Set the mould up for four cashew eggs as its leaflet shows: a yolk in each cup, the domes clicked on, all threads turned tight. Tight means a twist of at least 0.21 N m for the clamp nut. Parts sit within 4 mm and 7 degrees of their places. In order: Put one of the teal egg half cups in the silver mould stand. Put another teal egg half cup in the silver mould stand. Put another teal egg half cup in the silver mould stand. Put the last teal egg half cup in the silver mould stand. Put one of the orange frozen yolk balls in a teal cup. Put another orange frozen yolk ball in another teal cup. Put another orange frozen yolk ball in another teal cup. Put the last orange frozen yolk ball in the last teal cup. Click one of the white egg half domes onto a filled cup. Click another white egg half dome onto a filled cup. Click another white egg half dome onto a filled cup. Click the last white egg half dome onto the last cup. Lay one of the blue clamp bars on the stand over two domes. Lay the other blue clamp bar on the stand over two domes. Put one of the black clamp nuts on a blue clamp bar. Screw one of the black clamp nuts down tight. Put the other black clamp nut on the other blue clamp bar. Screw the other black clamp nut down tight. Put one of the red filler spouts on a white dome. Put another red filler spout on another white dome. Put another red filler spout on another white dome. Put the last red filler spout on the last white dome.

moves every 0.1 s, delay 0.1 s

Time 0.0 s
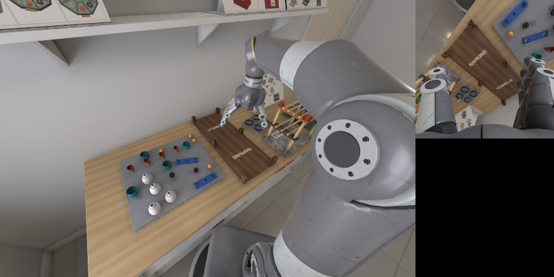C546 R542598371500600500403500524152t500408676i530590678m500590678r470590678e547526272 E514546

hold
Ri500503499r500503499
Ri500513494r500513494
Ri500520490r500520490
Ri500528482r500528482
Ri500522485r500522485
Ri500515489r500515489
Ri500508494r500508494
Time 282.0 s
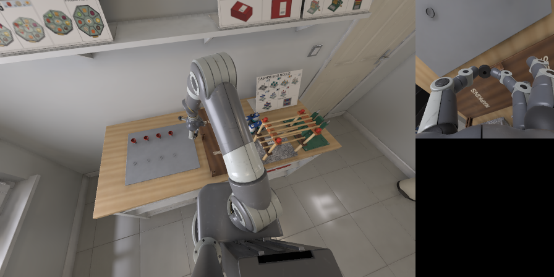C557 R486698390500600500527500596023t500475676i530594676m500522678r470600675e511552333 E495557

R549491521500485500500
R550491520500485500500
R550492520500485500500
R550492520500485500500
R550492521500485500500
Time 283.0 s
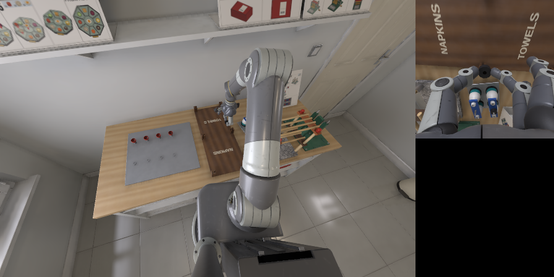C557 R543690412500600500469500595023t500475676i530594676m500522678r470600675e547554340 E495557

R553498512500484500500
R554499510500485499500
R554502507500485499500
R554503506501485500500
R553505504501486500500
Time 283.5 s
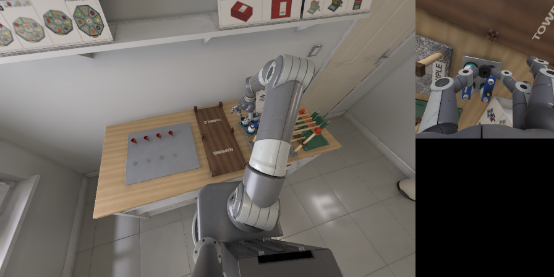C557 R573690418501600499441501581023t500475676i530594676m500522678r470600675e565561340 E495557

R552505503500486500500
R548506502500487500500
R537508502501490500500
R524509501501493499500
R511505500
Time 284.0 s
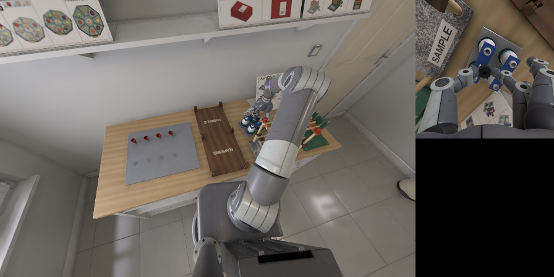C557 R597693419500600500424500565023t500475676i530594676m500522678r470600675e577569340 E495557

R503501500
hold
R500500500500500500500
hold
Ri500504498r500503498
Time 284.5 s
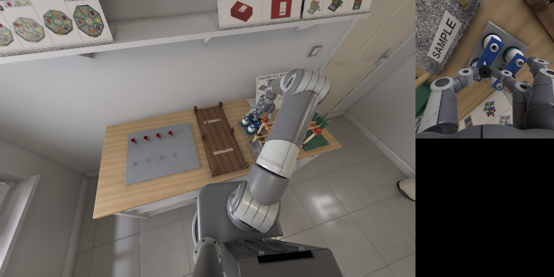C557 R599694419501600500423500564023t500475676i530594676m500522678r470600675e578569340 E495557

Ri500508496r500507496
Rr500507496
Ri500508496r500507496
Ri500507496r500507495
Ri500507496r500507495
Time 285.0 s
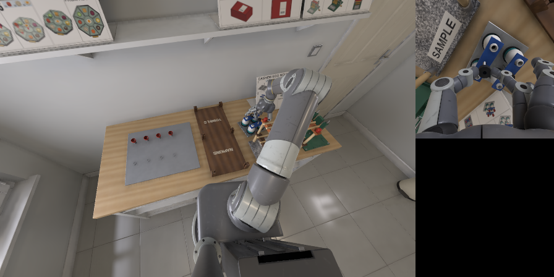C557 R599694419501600500423500564023t500475676i530604671m500522678r470608670e578569340 E495557

Ri500507496r500507495
Ri500507495r500507495
hold
hold
R500501500499499500500
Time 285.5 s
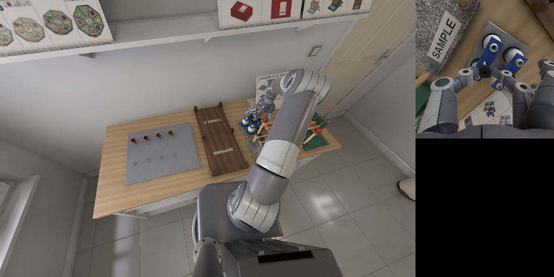C557 R599694419501600500423500564023t500475676i530612665m500522678r470617664e578569340 E495557

R500503499499498501500
R501504499
R501504500
R500504500
R499505500
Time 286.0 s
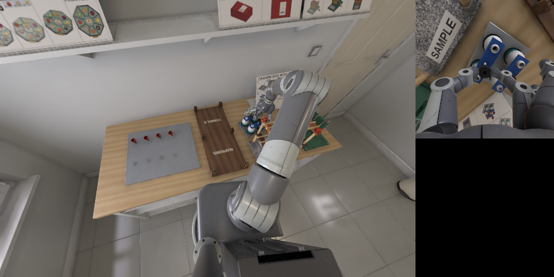C557 R599696419500600499422500562023t500475676i530613665m500522678r470617663e578571341 E495557

R500506500
R500506500
R500505500
R500505500
R500505500
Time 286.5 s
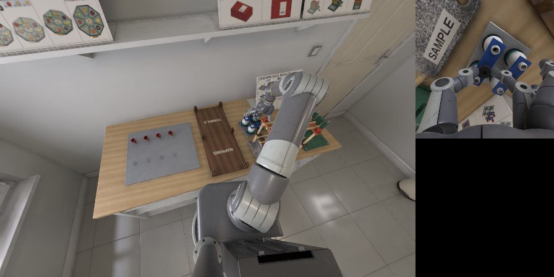C557 R599700419500600499422500562023t500475676i530613665m500522678r470617663e579573342 E495557

R500505500
R500505500
R500505500
R500504500
hold
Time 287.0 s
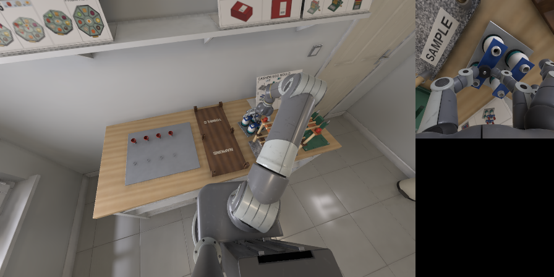C557 R599702419500600499422500562023t500475676i530613665m500522678r470617663e579574343 E495557

hold
R500501500500511500500
R499501500500524500500
R499501500500536500500
R499501500500545500500
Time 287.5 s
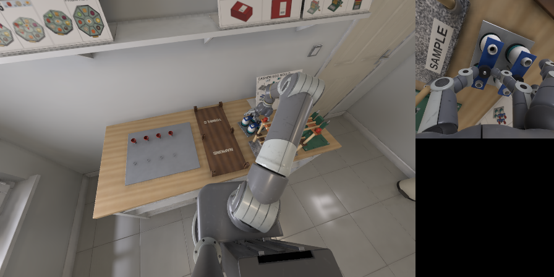C557 R599702419500600500447500585023t500475676i530613665m500522678r470617663e576574344 E495557

R499501500500549500500e490499505
R499501500500550500500
R499501501500549500500
R499501501500549500500
R499501501500549500500
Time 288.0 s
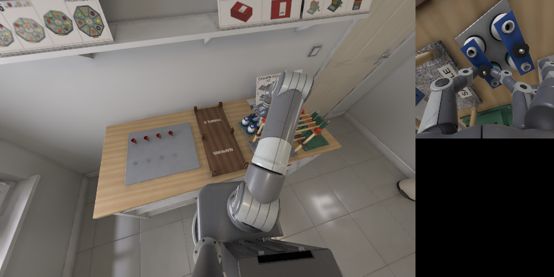C557 R599703419500600500539500592023t500475676i530613665m500522678r470617663e569573347 E495557

R499501501500549500500
R499501501500549500500
R499501501500550500500
R499501501500550500500
R500501501500549500500
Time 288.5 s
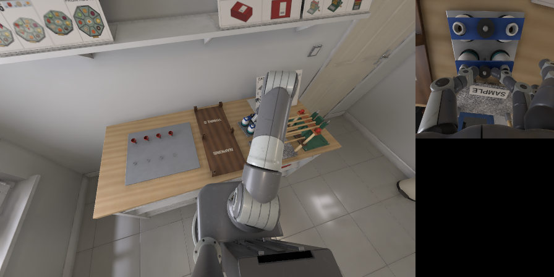C557 R599703420500600500598500520023t500475676i530613665m500522678r470617663e560575351 E495557

R500501501500549500500
R500501501500547500500
R499501501500539500500
R499501501500528499500
R500501501500515499500
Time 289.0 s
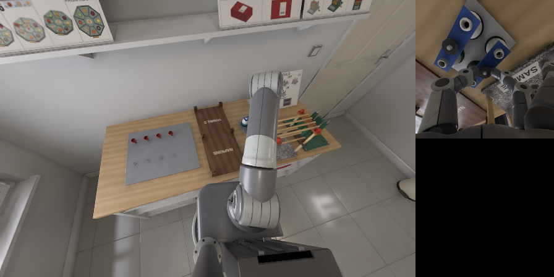C557 R599703420500600500583500444023t500476676i530613665m500522678r470617663e552577353 E495557

hold
hold
R499500501t500508498i500503498m500486496r500505496
R499499501t500503499i500501499m500495499r500502499
R499498500500496501500t500499500i500499500m500501500r500499501
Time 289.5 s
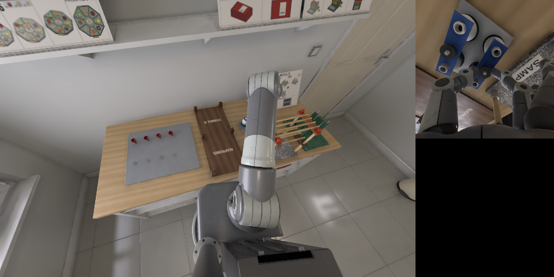C557 R599702420501600500580499441024t500475676i530614664m500523678r470620661e551577354 E495557

R500497499500490501500t500498500i500499501m500502500
R500498499500478500500t500496500i500499501m500502499
R500499500500466500500t500495500m500503499
R500500500500457500500t500495500i500505497m500504500r500503497
R501500500500451500500i500506496m500504500r500505495
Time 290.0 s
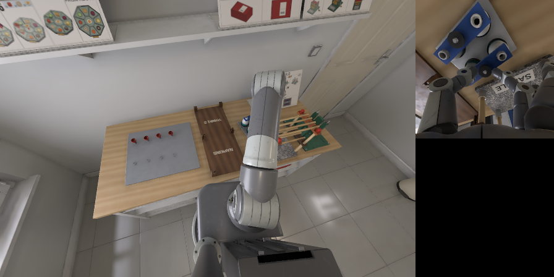C557 R599702419500600500599500487033t500471676i530614664m500527678r470617663e556575351 E495557

R500499500500448500500i500506496m500502500r500506495
R500499500500448501500i500505496r500505496
R500500500500448501500i500505497
R500500500500448500500i500504497r500501499
R499500500500448500500i500503498
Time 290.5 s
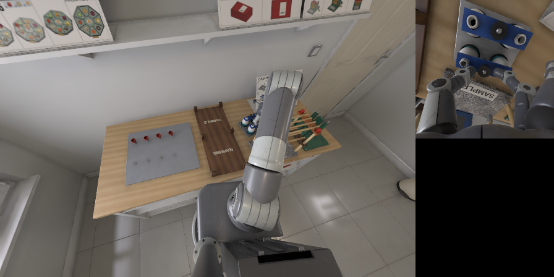C557 R599702419500600500563500578037t500469676i530624658m500529678r470624658e566573348 E495557

R499500500500449500500
R500500500500449500500i500503497
R501500500500448500500i500502498
R500500500500448500500
R500500500500450500500i500503497
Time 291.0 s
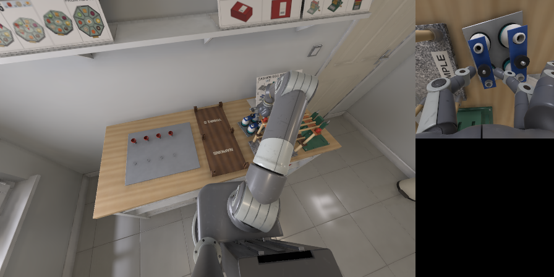C557 R599702420500600500467500594037t500469676i530622659m500529678r470624657e575573344 E495557

R500500500499457500500i500503497
R500501500499467500500
R500501500500482500500
hold
hold
